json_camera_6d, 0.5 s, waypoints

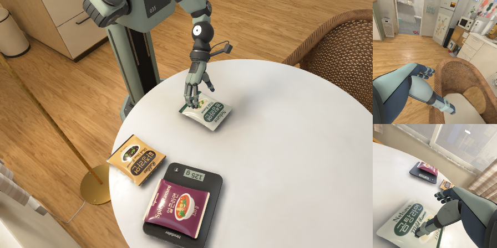R 58 -89 849, 33 78 54, -62 61 -50, 81, tips 12 -9 104, 18 88 105, 3 88 106, -11 89 102. L 408 -561 1018, 59 81 -3, -67 47 -58, 81, tips 13 10 103, 18 -89 104, 3 -89 105, -11 -90 102. Camera 1449, -7 -60 -80
{"right": {"position": [0.058, -0.089, 0.849], "rotation": [0.715, 0.173, -0.677, -0.619, 0.608, -0.498], "gripper": 0.081, "thumb": [0.012, -0.009, 0.104], "index": [0.018, 0.088, 0.105], "middle": [0.003, 0.088, 0.106], "ring": [-0.011, 0.089, 0.102]}, "left": {"position": [0.408, -0.561, 1.018], "rotation": [0.453, -0.360, -0.815, -0.670, 0.466, -0.578], "gripper": 0.081, "thumb": [0.013, 0.010, 0.103], "index": [0.018, -0.089, 0.104], "middle": [0.003, -0.089, 0.105], "ring": [-0.011, -0.090, 0.102]}}

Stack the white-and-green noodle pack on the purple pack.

{"right": {"position": [0.059, -0.092, 0.852], "rotation": [0.707, 0.179, -0.685, -0.621, 0.620, -0.479], "gripper": 0.081, "thumb": [0.012, -0.011, 0.103], "index": [0.018, 0.089, 0.104], "middle": [0.004, 0.090, 0.105], "ring": [-0.011, 0.090, 0.102]}, "left": {"position": [0.409, -0.561, 1.018], "rotation": [0.453, -0.360, -0.816, -0.670, 0.467, -0.577], "gripper": 0.081, "thumb": [0.013, 0.010, 0.103], "index": [0.018, -0.089, 0.104], "middle": [0.003, -0.089, 0.105], "ring": [-0.011, -0.090, 0.102]}}
